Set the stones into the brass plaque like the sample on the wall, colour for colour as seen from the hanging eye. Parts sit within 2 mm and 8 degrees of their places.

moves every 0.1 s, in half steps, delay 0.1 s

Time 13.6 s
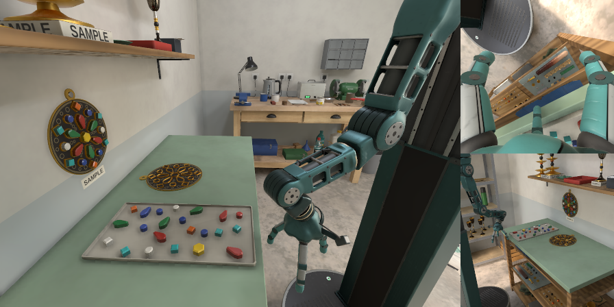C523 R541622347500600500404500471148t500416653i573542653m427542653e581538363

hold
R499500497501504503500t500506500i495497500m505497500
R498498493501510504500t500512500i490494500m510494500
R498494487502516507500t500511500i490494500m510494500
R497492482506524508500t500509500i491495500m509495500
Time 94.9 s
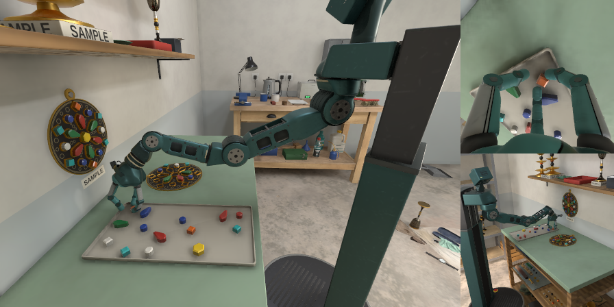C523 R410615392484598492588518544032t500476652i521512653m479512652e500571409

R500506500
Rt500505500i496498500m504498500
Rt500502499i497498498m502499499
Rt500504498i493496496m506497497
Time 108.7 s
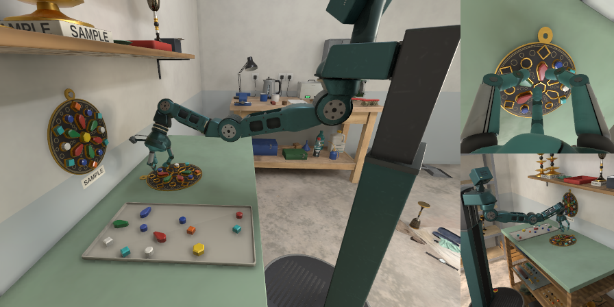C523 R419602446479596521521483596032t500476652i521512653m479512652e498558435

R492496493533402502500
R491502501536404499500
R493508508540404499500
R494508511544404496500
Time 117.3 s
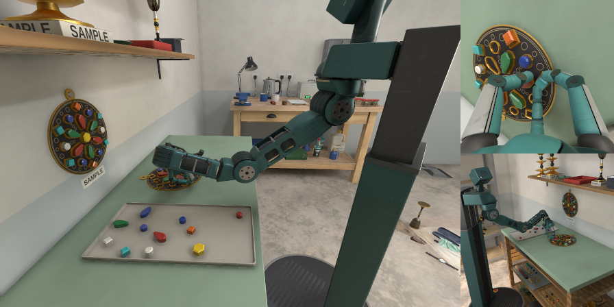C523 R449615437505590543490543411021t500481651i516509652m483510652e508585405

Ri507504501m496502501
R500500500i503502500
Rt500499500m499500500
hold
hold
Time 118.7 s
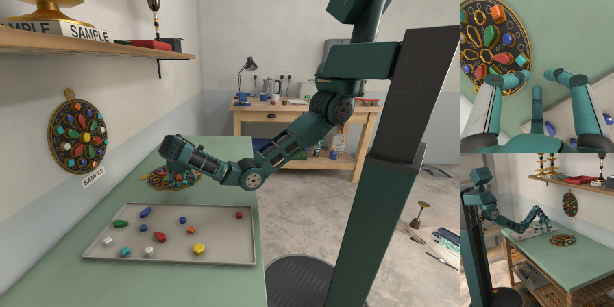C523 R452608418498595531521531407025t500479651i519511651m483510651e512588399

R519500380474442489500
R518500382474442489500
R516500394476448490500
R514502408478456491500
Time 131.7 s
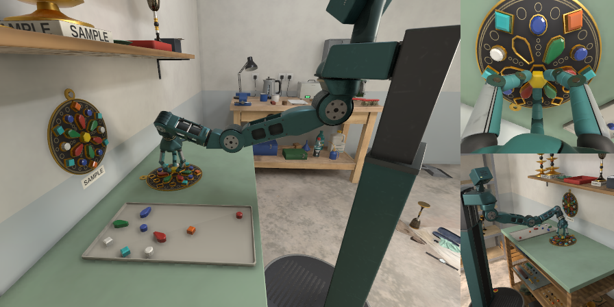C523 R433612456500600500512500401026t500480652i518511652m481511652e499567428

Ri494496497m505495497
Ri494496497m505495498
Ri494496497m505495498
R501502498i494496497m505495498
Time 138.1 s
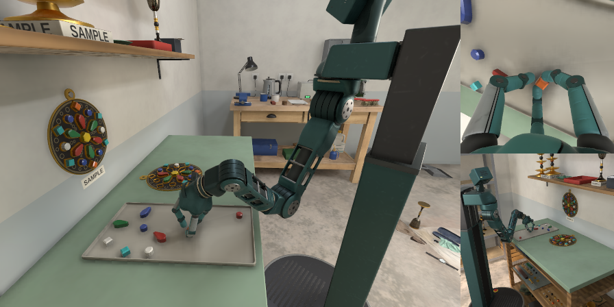C523 R464615369471595510591531471017t500486650i515509652m484509651e539607387

R475470538500504500500
R456476563500506500500
R440484585500508500500
R431494601500510500500
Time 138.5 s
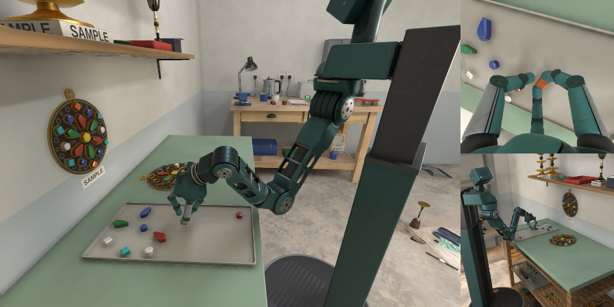C523 R459608376471595510590531469017t500486650i515509652m484509651e533604389

R426498608500510500500
R425500610500510500500
R425500612499510502500
R425500610501510503500
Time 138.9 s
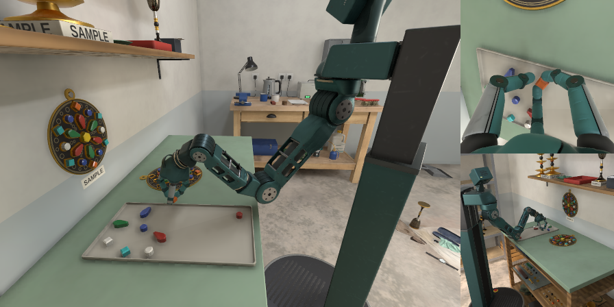C523 R443608399473595512588530462017t500486650i515509652m484509651e523600399

R425500610502510501500
R425500610500510500500
R424500610499510502500
R424498610501510503500
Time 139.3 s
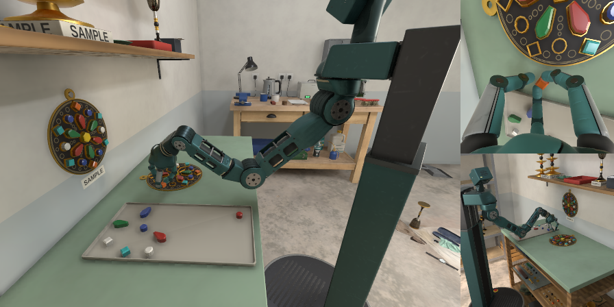C523 R427608423474596514585529456017t500486650i515509652m484509651e513592411

R426498608501510503500
R434500596501508503500
R445502577499506502500
R462506551499506502500
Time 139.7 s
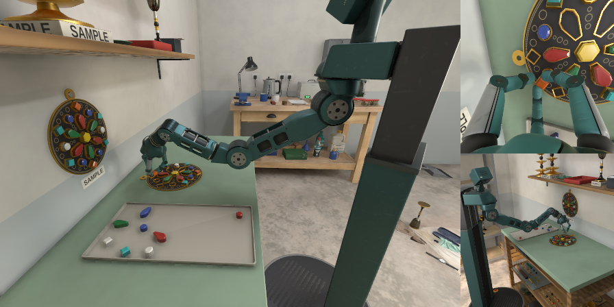C523 R412608446475595516581530450017t500486650i515509652m484509651e503578422

R477508530
R490512511
R495512503
R499510497
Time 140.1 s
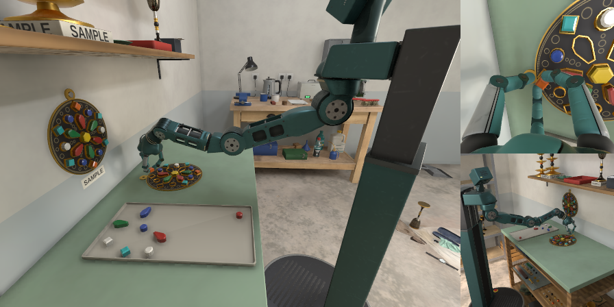C523 R406610454475595517580530448017t500486650i515509652m484509651e499568426

hold
R501502498
hold
hold
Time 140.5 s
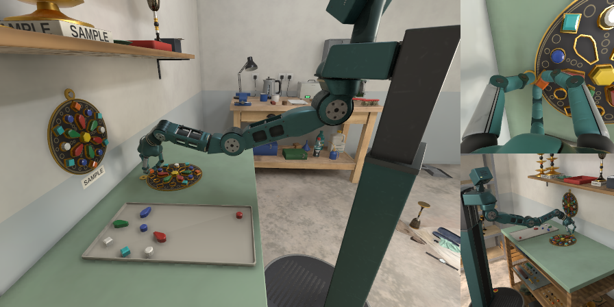C523 R406611454475595517580530448017t500486650i515509652m484509651e500569426

hold
R500506500500502500500
R501514498500504500500
R501518498
R500518500500502500500
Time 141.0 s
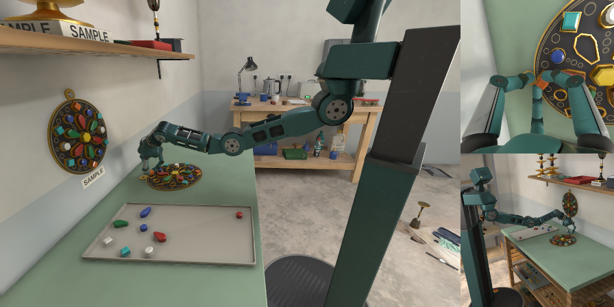C523 R406613454475595517579530447017t500486650i515509652m484509651e500569425

R500514500
R500506500
Rt500497501i497498499m503498499
Rt500493502i502501500m499501500
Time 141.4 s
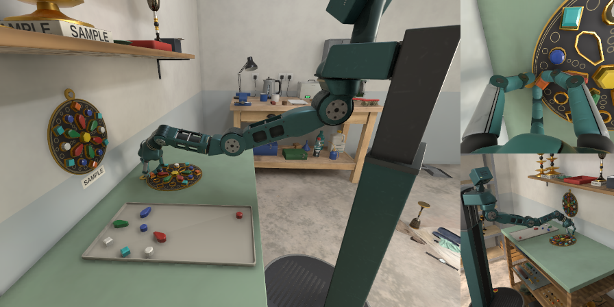C523 R406615454475595517578530446017t500486650i515509652m484509651e500569425

R500502500t500490502i506503501m496503501
Ri506504501m495503501
Rt500495501i507504501
hold
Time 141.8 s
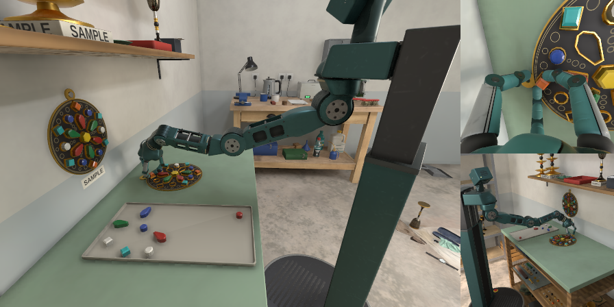C523 R406615454475595517578530446027t500477652i518510651m480511652e500569425

Ri501501500
hold
hold
R501486498
R502474494t500501500i498499500m501499500
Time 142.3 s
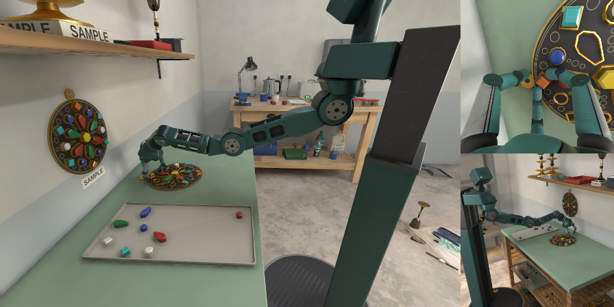C523 R406616454475595517578530446033t500475653i522513652m478512653e500569425

R507468479501498498500t500504499i496498499m505497498
R514472458499494496500t500501500i499499500m501499500
R520478427496490492500
R526486403495488490500
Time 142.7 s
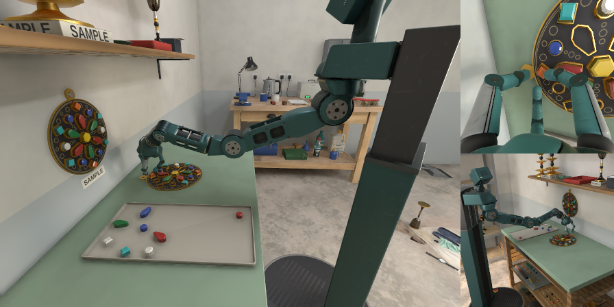C523 R408610449476596517580529447028t500478652i520511652m481511652e500571423

R529494387495488490500
R531498382496486488500
R534500379494486487500
R534500379494486487500
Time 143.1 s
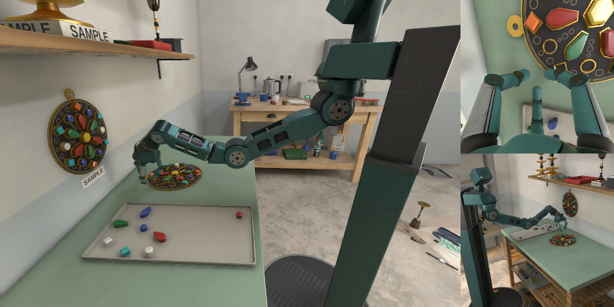C523 R414608426482598512586521454030t500477652i520512652m480512653e502576413

R535500377494486487500
R532500378494486487500
R532500378494486487500
R531500380494486487500
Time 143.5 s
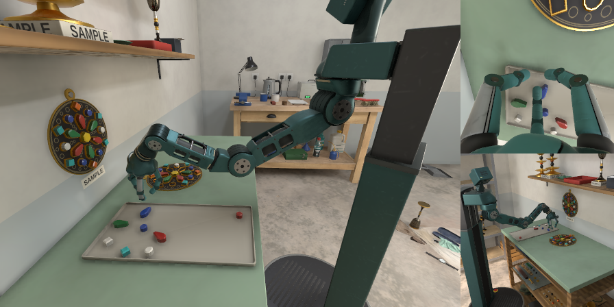C523 R421608399490599506592512463030t500477652i520512652m480512653e504577401

R529500394494486487500
R525500411495488490500
R518502434496492494500
R512506458497496495500
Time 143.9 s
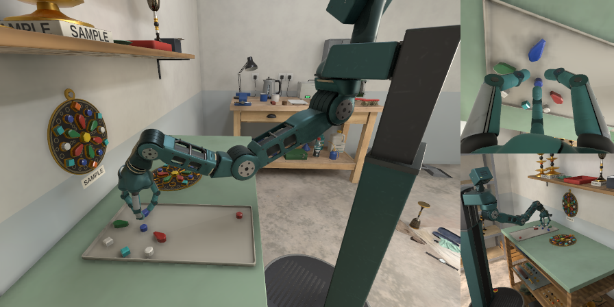C523 R428608376498600501596502472030t500477652i520512652m480512653e505573390

R505508478499498497500
R500508494
R500508500
hold
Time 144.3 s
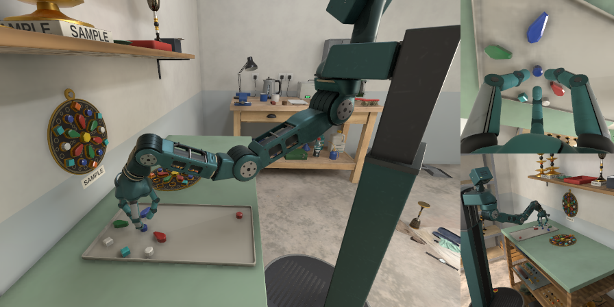C523 R429610370500600500597500474030t500477652i520512652m480512653e505572387

hold
hold
R501514504500502500500
R500528506498506499500
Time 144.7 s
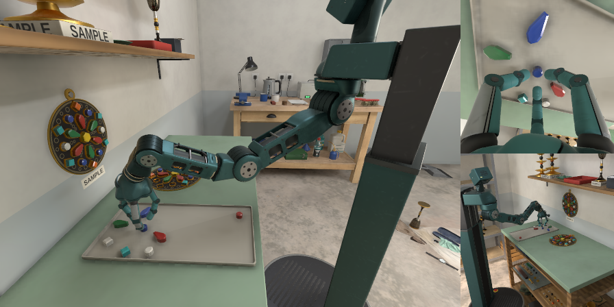C523 R429610370500600500597500474030t500477652i520512652m480512653e505572388

R499530504
R499522502t500503500i498499500m503499500
R500512500t500505500i496498500m504497500
R500506500t500505500
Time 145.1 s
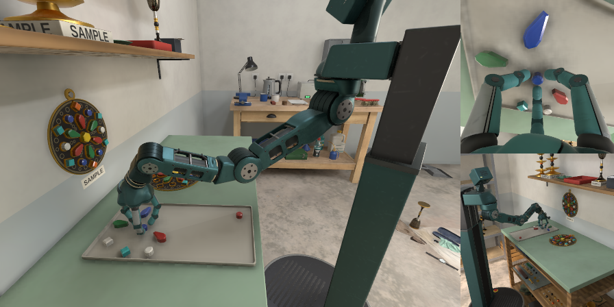C523 R429616371500600499596500472028t500478653i519511652m481511653e506574388

Rt500505500i496498500m505497500
R502500501t500505500i496498500m504497500
Rt500501500i496498500m501500500
Rt500503498i496498498m504498497
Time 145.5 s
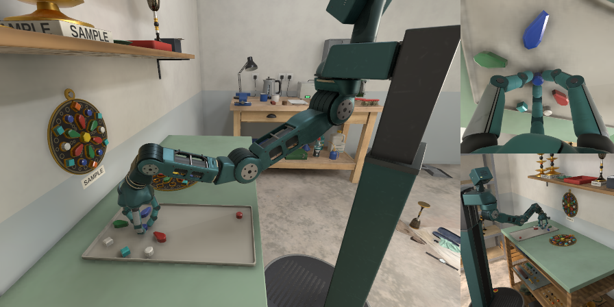C523 R429616371500600499596500472019t500483653i516509653m484509653e506575388

R500498500t500506497i493496496m508495495
R500486500t500504498i496498497m506497497
R498472506
R495466522
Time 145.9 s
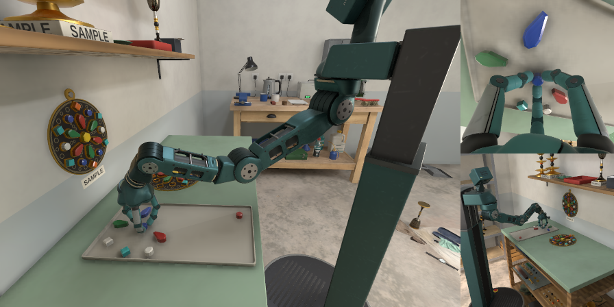C523 R429615371500600499596500472018t500483652i516509652m485509652e506574388

R492468542500502500500
R487476571
R482486599500504500500
R480494618
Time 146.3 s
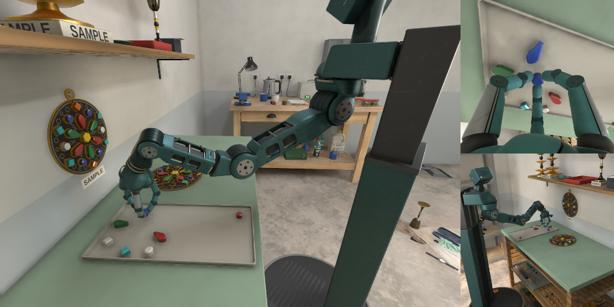C523 R427609382500600500596500471018t500483652i516509652m485509652e504573393

R479498626500504500500i495497498
R478500630500506500500t500504498
R476500629
R477500627500504500500
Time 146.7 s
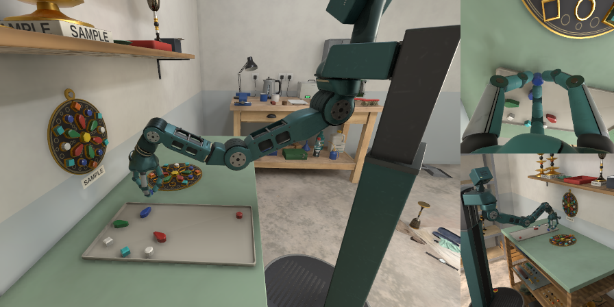C523 R422608409500600499594500467018t500483652i516509652m485509652e501573407

R477500625502504501500
R479500613502504501500m506497497
R482500597500504500500i494497497m506496497
R487504570t500505498m507496497
